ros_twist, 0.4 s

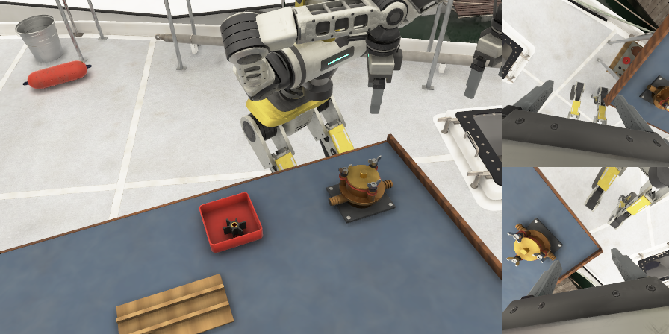R 317 -75 1022, 0 0 -100, -74 67 0, 90. L 459 132 1041, 0 0 -100, 0 -100 0, 110. Base. Camera 857 -721 1642, -61 34 -72, 55 83 -8

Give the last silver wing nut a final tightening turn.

finished: true
